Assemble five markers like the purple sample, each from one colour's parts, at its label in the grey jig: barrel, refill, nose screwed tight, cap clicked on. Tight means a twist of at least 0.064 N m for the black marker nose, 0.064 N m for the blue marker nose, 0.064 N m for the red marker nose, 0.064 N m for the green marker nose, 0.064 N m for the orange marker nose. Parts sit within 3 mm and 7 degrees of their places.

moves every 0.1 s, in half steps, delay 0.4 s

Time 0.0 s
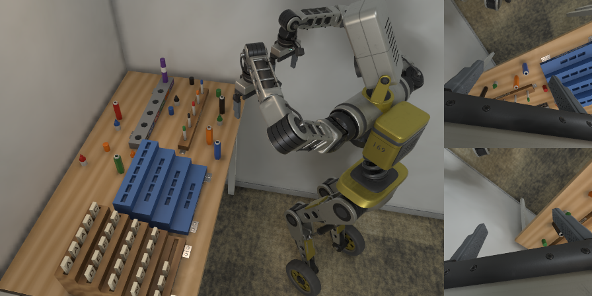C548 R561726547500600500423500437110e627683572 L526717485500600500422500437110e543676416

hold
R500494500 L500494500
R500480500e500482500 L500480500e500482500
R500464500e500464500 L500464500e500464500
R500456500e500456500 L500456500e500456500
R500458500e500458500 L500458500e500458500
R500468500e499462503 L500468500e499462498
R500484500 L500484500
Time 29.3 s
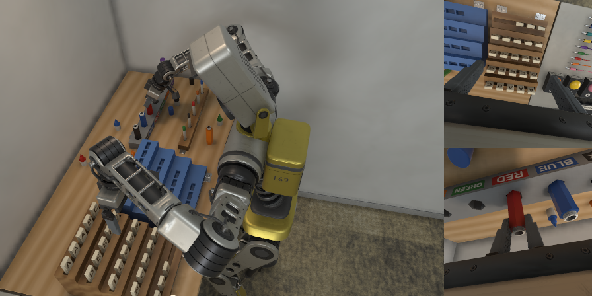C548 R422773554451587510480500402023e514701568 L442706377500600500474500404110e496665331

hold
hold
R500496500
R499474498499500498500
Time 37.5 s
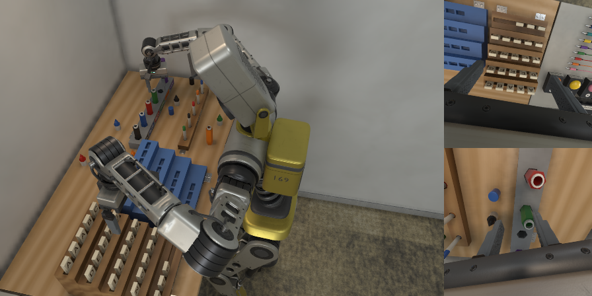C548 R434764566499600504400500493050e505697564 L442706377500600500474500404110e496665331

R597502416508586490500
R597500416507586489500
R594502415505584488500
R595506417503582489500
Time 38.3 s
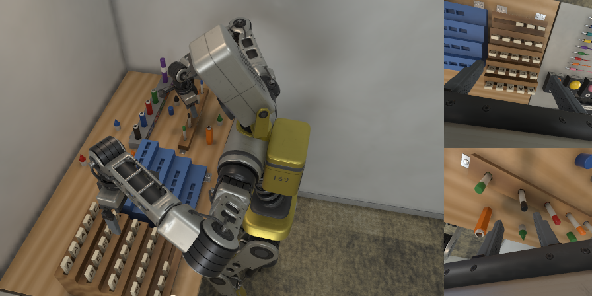C548 R474764530518598508460499592050e520694568 L442706377500600500474500404110e496665331

R506500494
hold
hold
R497528499
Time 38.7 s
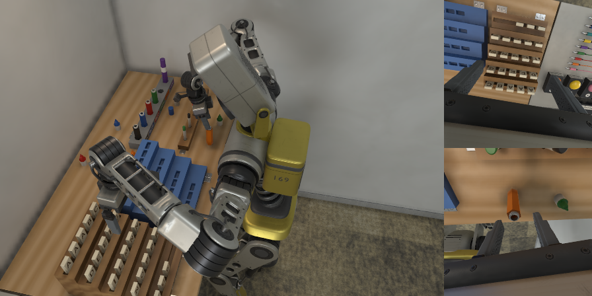C548 R489766517525597501501499600050e522696569 L442706377500600500474500404110e496665331

R497552499
R500550500
R500534500500500500460e495522503
R500518500500500500460e499518503
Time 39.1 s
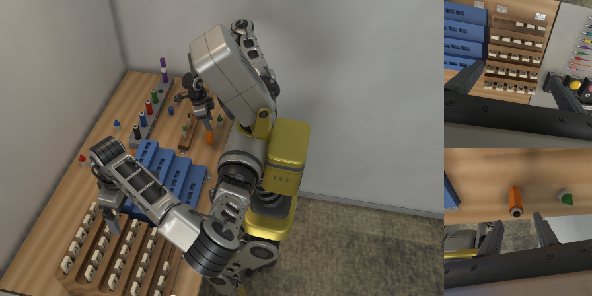C548 R490766516526597500503500600050e522696569 L442706377500600500474500404110e496665331

R500504500500500500460
R498500501500500500490
R497494502500496500490
R488466514500480500490
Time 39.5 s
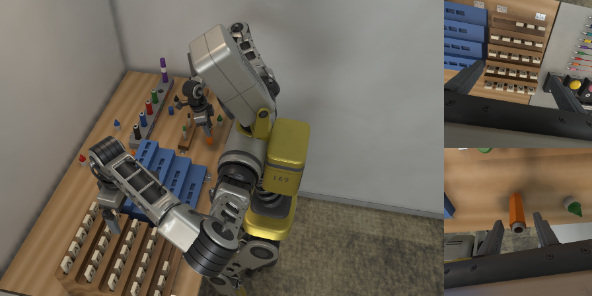C548 R490776516526597500502500600045e519700569 L442706377500600500474500404110e496665331

R476432530500462500500
R463414547500448500500
R452408561500440500500
R447408568500438500500
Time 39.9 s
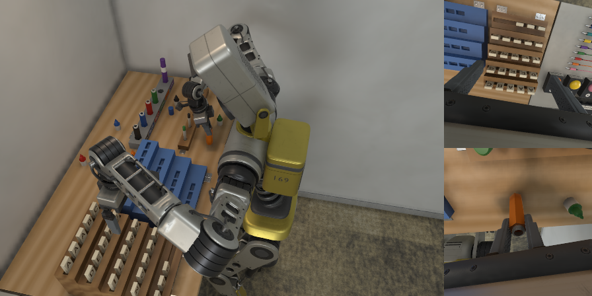C548 R489776516526596500501500600023e519701569 L442706377500600500474500404110e496665331

R444418570500438500500e504472495
R441450577500438500500
R434486585502438499500
R426514592502438499500
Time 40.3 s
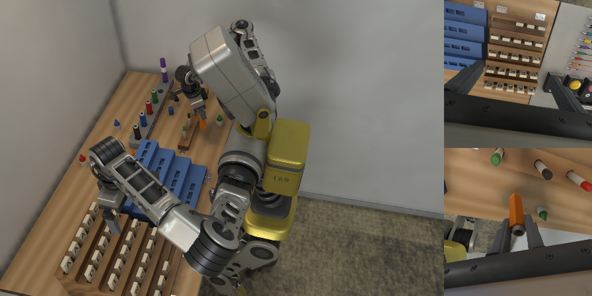C548 R482759526524597509466500594023e521696569 L442706377500600500474500404110e496665331

R424528596501436502500
R424536596501434502500
R425536597501436502500e482508497
R422536597501436502500e476506495
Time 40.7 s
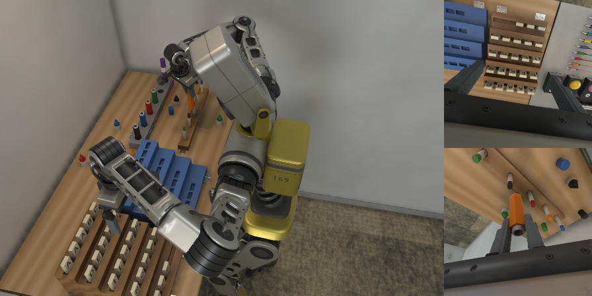C548 R471747540519597517432500573023e521693568 L442706377500600500474500404110e496665331

R422534597501436502500
R423536594501436502500
R425536590501438502500
R438532576501452502500
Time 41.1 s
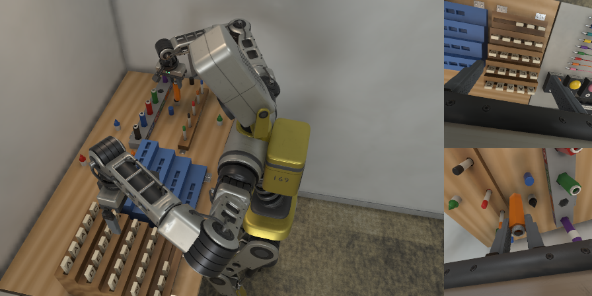C548 R453754563508597524404501529023e518695568 L442706377500600500474500404110e496665331

R453528558501466502500
R474518531501482502500
hold
hold
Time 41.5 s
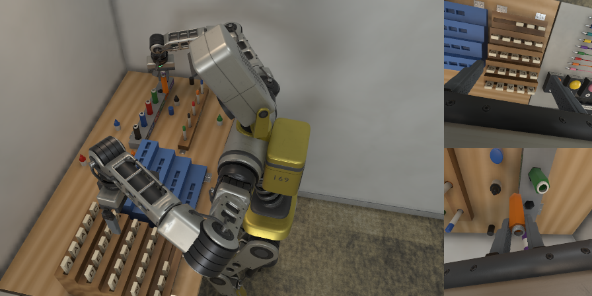C548 R437761583496597525401500484023e510698566 L442706377500600500474500404110e496665331

hold
R498500501
hold
R500504500
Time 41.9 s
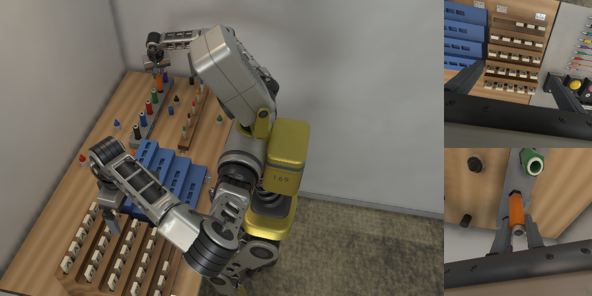C548 R430764591492597524405500469023e505701564 L442706377500600500474500404110e496665331

R500512500500498500500
R500522500
R500528500
R500532500
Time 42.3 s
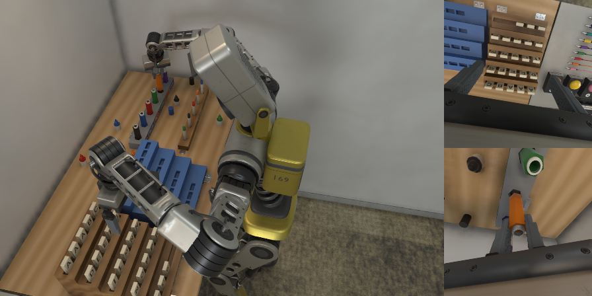C548 R430764591492597524405500469023e505701564 L442706377500600500474500404110e496665331

R500536500
R500530500
hold
R500502500
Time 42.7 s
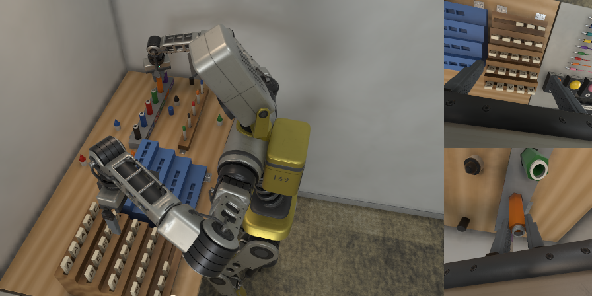C548 R430769591492597524405500468023e505703564 L442706377500600500474500404110e496665331

hold
hold
R500500500500500500521
hold
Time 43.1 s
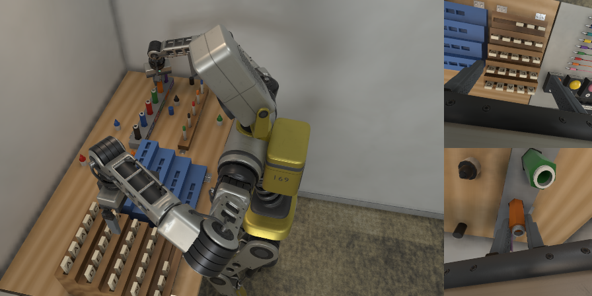C548 R430774592492597524405500468023e504705564 L442706377500600500474500404110e496665331

hold
hold
R499484498
R501454497
R509446488497500499492
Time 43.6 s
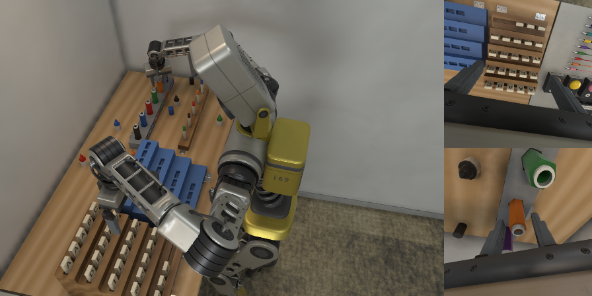C548 R430774592492597524405500468044e504705564 L442706377500600500474500404110e496665331

R521462472495500499500
R536482446492500498500e536480514
R554490418490500494500e554482517
R566496399488500495500
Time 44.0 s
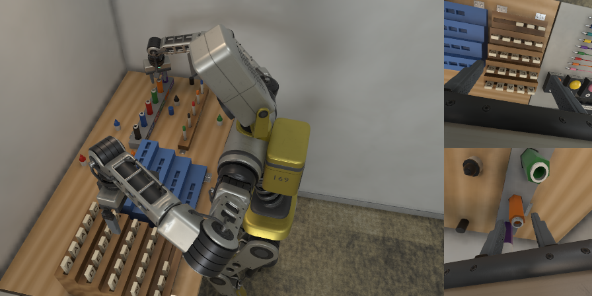C548 R431768591492597524405500468044e505703564 L442706377500600500474500404110e496665331

R570500394485500495500
R570504394485502495500
R568506395485502495500
R568504395485500495500
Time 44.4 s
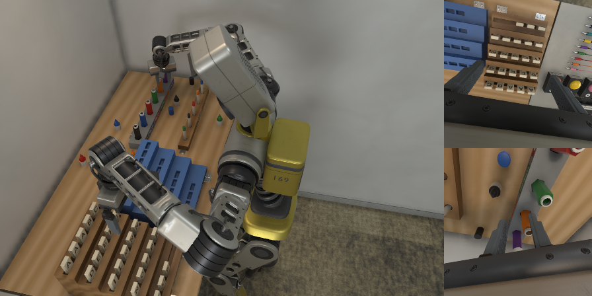C548 R440764577494598518405500468036e513699567 L442706377500600500474500404110e496665331

R568504395485500495500
R561504406488500495500
R550506424491500496500
R532506449
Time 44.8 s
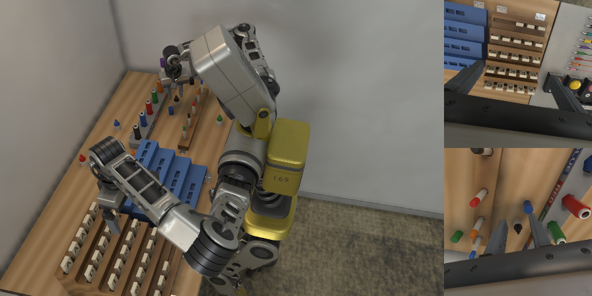C548 R455765554497600508405499468036e524701570 L442706377500600500474500404110e496665331

R515504478
hold
R500500500
R500500500499500498500e500492500
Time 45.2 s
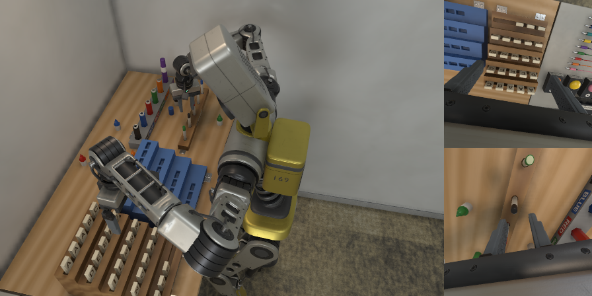C548 R467765536499600501405500468036e529702571 L442706377500600500474500404110e496665331

hold
hold
hold
R500516500
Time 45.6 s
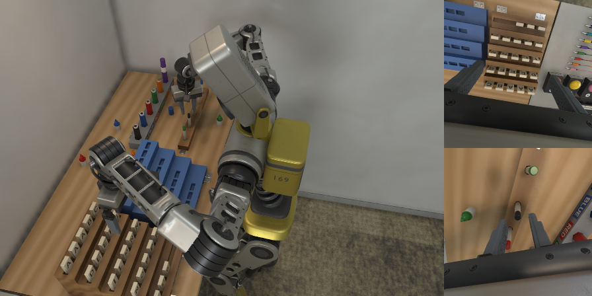C548 R468766534500600500405500468036e529702571 L442706377500600500474500404110e496665331

R499530498
R497530499
R500522500500500500472
hold
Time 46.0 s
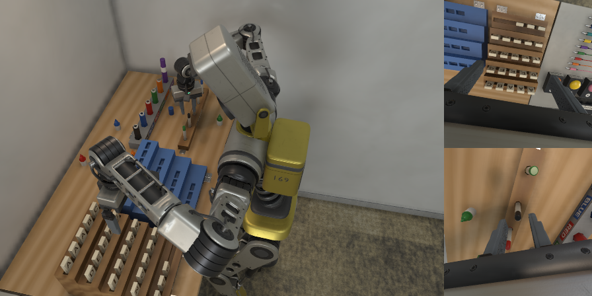C548 R468766534500600500405500468036e529701571 L442706377500600500474500404110e496665331

hold
hold
R498496501
R498470501500500500496
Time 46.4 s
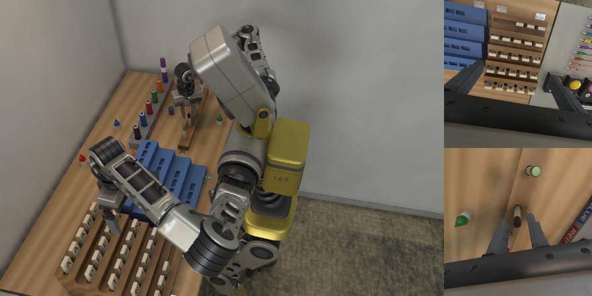C548 R468772534500600500405500468015e528703571 L442706377500600500474500404110e496665331

R495444499
R476438491
R448444482
R416450471e416458475
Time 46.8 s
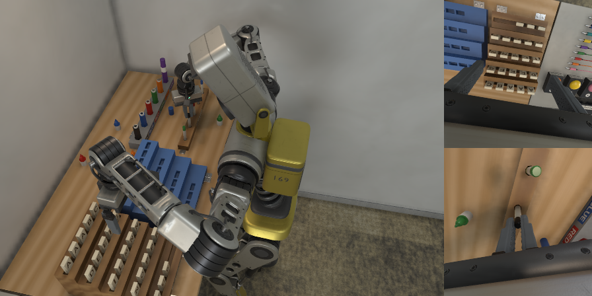C548 R467771534500600500405500468011e528703571 L442706377500600500474500404110e496665331

R394452462
R385454458
R382456458
R383458459
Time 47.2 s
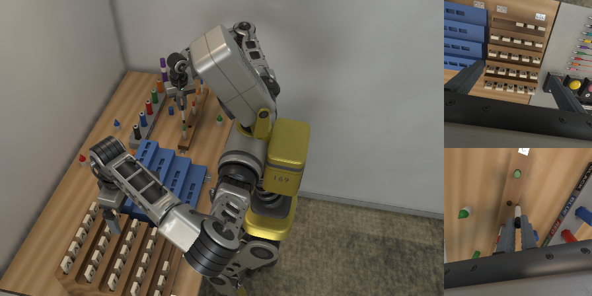C548 R460758532500600500405500468011e523699570 L442706377500600500474500404110e496665331

R389462461
R404480466
R425500475e442498441
R458506488
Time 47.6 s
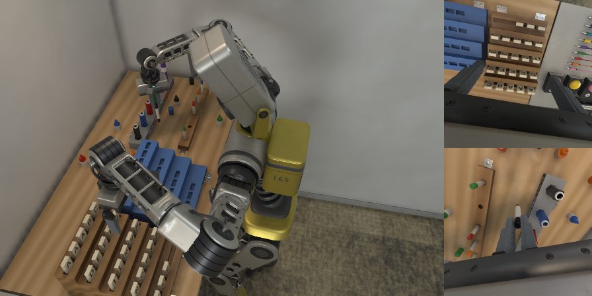C548 R435748523501600500405501468011e500691559 L442706377500600500474500404110e496665331

hold
hold
hold
hold
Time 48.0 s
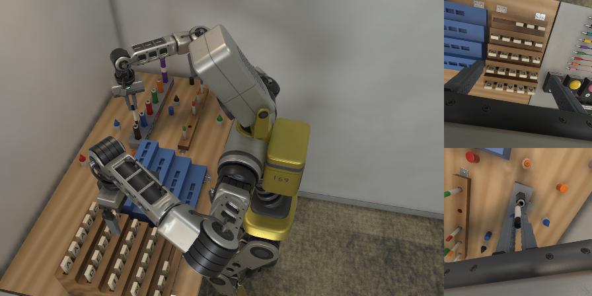C548 R417744516501600500405501468011e483689545 L442706377500600500474500404110e496665331

hold
R499508503
R498518504
R499526503
R500534500
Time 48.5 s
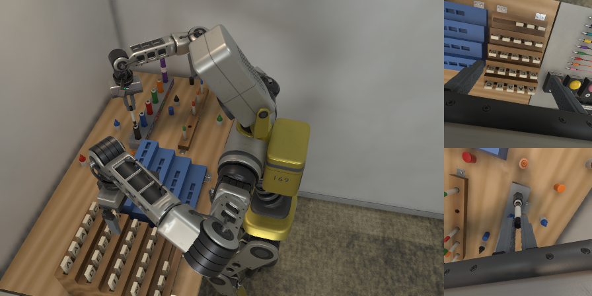C548 R415745516500600500405500468011e482689543 L442706377500600500474500404110e496665331

R500556500
R500578500
R500578500
R500562500
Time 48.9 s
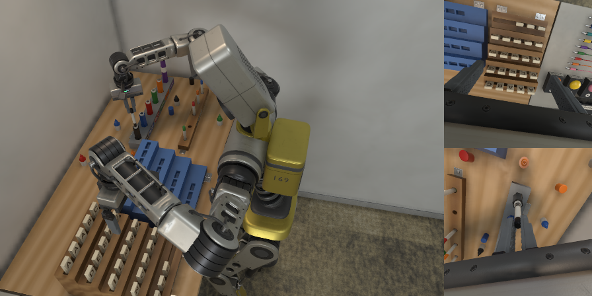C548 R415749516500600500405500468011e482691544 L442706377500600500474500404110e496665331

R500534500
hold
hold
R500500500500500500523
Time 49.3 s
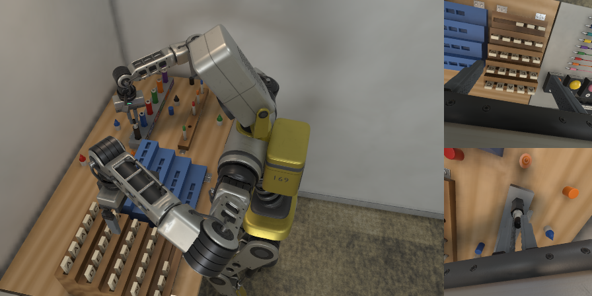C548 R415764516500600500405500468011e481697544 L442706377500600500474500404110e496665331

hold
hold
hold
R501496502
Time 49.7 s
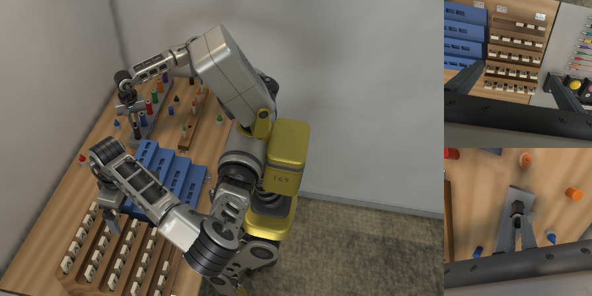C548 R415767516500600500405500468013e480699545 L442706377500600500474500404110e496665331

R503480505
R510464513
R533466536500500500503
R554482561
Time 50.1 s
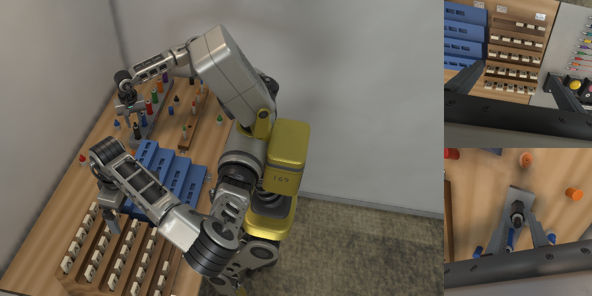C548 R415767516500600500405500468034e480700545 L442706377500600500474500404110e496665331

R568496581
R576504590e586496563
R580506592500500500500
R579508591
